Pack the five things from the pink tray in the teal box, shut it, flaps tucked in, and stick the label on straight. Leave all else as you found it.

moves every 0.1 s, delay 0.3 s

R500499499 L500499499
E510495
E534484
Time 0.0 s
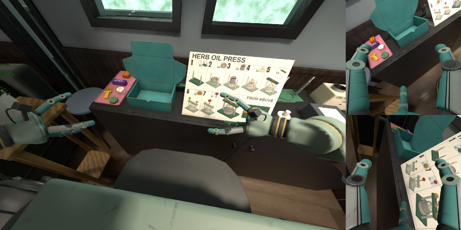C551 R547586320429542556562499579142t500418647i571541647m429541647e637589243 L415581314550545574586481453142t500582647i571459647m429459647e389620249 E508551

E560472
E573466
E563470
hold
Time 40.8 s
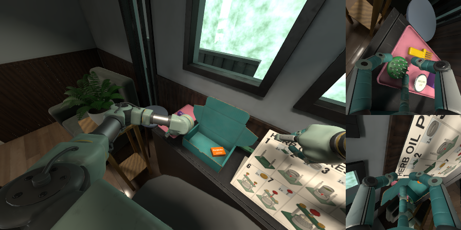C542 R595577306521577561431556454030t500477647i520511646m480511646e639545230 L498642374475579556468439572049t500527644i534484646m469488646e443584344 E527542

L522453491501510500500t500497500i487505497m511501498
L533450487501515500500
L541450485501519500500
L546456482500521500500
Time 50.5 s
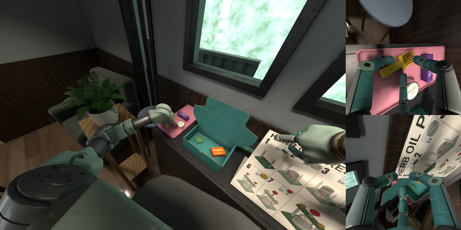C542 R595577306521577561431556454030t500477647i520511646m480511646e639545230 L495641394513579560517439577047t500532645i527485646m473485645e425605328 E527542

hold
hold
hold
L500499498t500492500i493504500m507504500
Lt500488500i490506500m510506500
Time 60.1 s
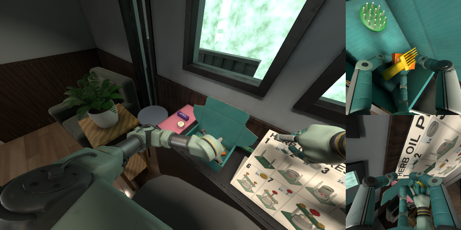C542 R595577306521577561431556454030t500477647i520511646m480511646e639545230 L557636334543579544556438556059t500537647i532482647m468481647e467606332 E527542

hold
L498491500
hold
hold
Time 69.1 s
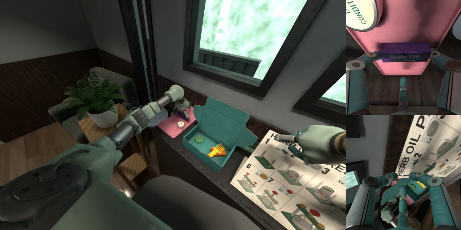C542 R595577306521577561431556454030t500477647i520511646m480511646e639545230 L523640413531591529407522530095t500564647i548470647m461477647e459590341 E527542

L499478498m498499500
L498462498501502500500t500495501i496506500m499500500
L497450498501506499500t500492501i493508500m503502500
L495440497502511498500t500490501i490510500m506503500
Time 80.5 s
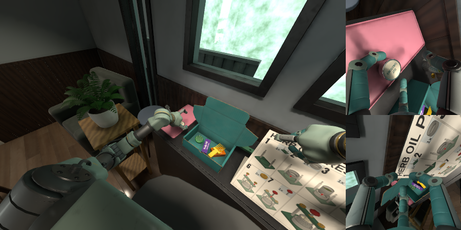C542 R595577306521577561431556454030t500477647i520511646m480511646e639545230 L516636388549564559541423549087t500554647i544475647m457475647e432620316 E527542

L499507499
L499505499
hold
hold
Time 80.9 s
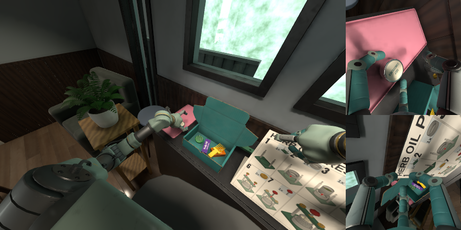C542 R595577306521577561431556454030t500477647i520511646m480511646e639545230 L516638388549564559541423549091t500554647i546474647m454473647e432621315 E527542

hold
hold
hold
hold
L499498499
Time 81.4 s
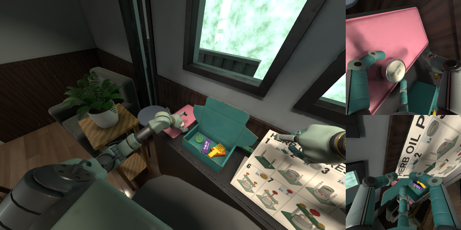C542 R595577306521577561431556454030t500477647i520511646m480511646e639545230 L516640388549564559541423549091t500554647i546474647m454473647e432622314 E527542

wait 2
L499499499t500492500i493504500m507504500
Lt500488500i490506500m510506500
L498500498t500488500i490506500m510506500
Lt500488500i489506500m510506500
L498500498i493504500m501500500
Lt500499499i497502499m503502499
L498500498500499500500t500498499i495503498m507503498
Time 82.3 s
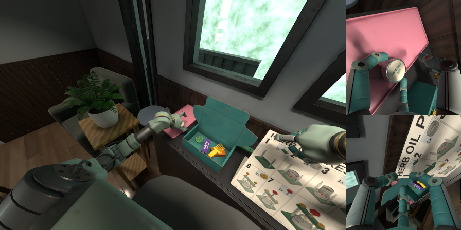C542 R595577306521577561431556454030t500477647i520511646m480511646e639545230 L516640388549564559541423549072t500543647i538478647m461478647e432622314 E527542

Lt500497498i493504497m510505497
L498500498m509505498
Lt500492498i489505497m512506497
Lt500494499m512505498
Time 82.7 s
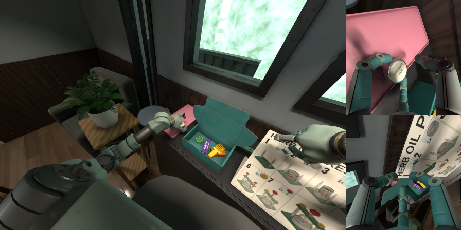C542 R595577306521577561431556454030t500477647i520511646m480511646e639545230 L516640388549564559541423549061t500537646i532482646m465480646e431622314 E527542

hold
hold
hold
hold
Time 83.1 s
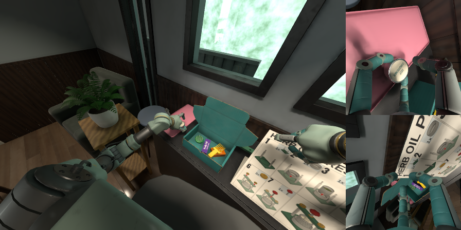C542 R595577306521577561431556454030t500477647i520511646m480511646e639545230 L515641387549564559541423549052t500530644i531485645m467484645e431622313 E527542

L499486498i489502498
L499473497500501500500e502493509
L499460491500503500500e498488513
L498454483500506500500e494485515
L499449473500509500500e489482516
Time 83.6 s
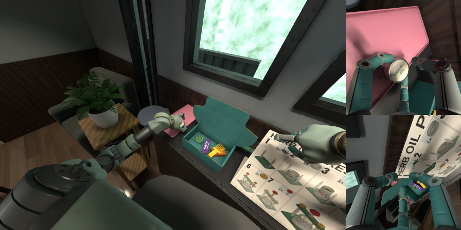C542 R595577306521577561431556454030t500477647i520511646m480511646e639545230 L515640387549564559541423549050t500528644i532486645m467485646e431622313 E527542

L502449465500511500500e489480517
L513455460500512500500e500484517
L525465457499511500500e513489515
L537476457499510500500e528497513
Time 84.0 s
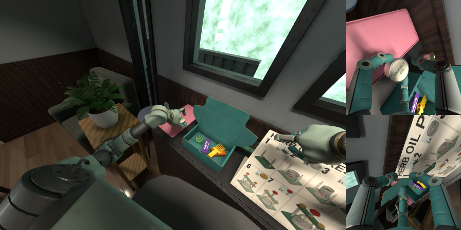C542 R595577306521577561431555454030t500477647i520511646m480511646e639545230 L515624381553564555544423546050t500528644i532486646m467485646e429617317 E527542

L545484458500509500500e539502510
L549489459500508500500e546506508
L551490459500507500500e550506505
L551490459500507500500e552505503
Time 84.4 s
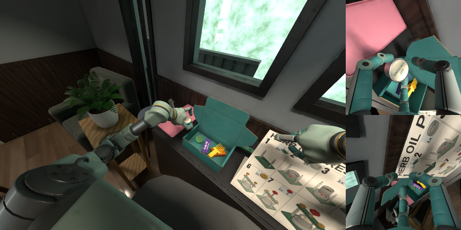C542 R595577306521577561431556454030t500477647i520511646m480511646e639545230 L524614368559565548550424541050t500528644i532486646m467485646e431613323 E527542

L549493461500507500500e550504500
L540505467500506500500e538509493
L529516476500504500500e523513488
L516517486500503500500e510512488
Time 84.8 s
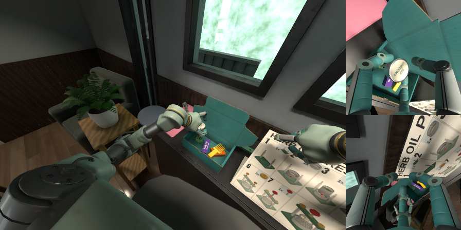C542 R595577306521577561431556454030t500477647i520511646m480511646e639545230 L541611354563565543553424537050t500528644i532486646m467485646e446615324 E527542

L506510493
hold
hold
hold
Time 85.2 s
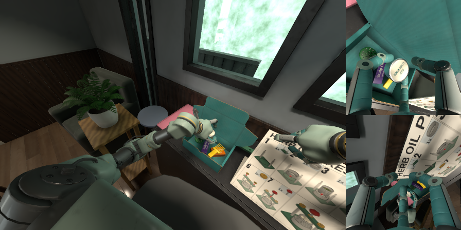C542 R595578306521577561431555454030t500477647i520511646m480511646e639545230 L550615347565565540555424534050t500528644i532486646m467485646e456619322 E527542

hold
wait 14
L499509500
L499520500
L499529501
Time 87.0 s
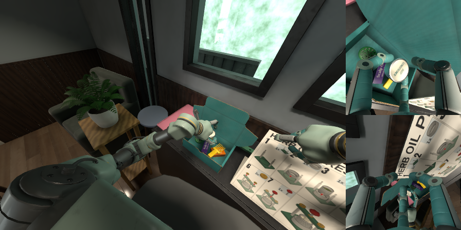C542 R595577306521577561431556454030t500477647i520511646m480511646e639545230 L551616347565565540555424534050t500528644i532486646m467485646e456619321 E527542

L499531501
L499530501e491513485
L499527500
L499523500
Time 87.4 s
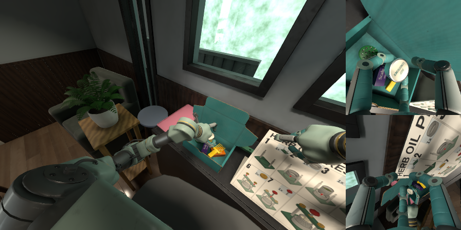C542 R595578306521577561431556454030t500477647i520511646m480511646e639545230 L551623347565565540555424534050t500528644i532486646m467485646e454622319 E527542

L499519499
L499512499
L499506499
hold
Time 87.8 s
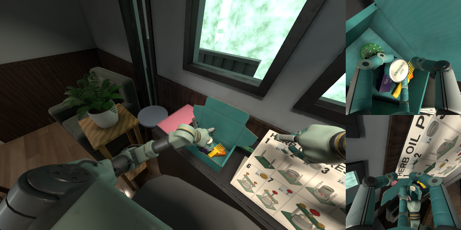C542 R595577306521577561431555454030t500477647i520511646m480511646e639545230 L551632347565565540555424534050t500528644i532486646m467485646e451625314 E527542

hold
hold
L499498500i490502498m511502498
Lt500505501i495499499m506500499
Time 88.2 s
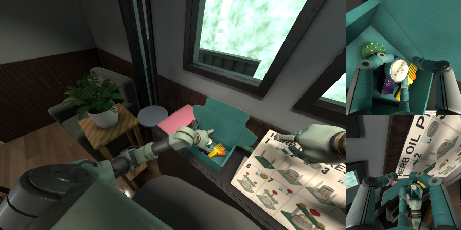C542 R595577306521577561431556454030t500477647i520511646m480511646e639545230 L551634347565565540555424534050t500528644i532486646m467485646e450626313 E527542

L500497500t500513502i503494500m498495500
L500496500t500517503i509491501m493492501
L500494500t500513502i509491501m493492501
L499491500m494495500
L499481499i503498500
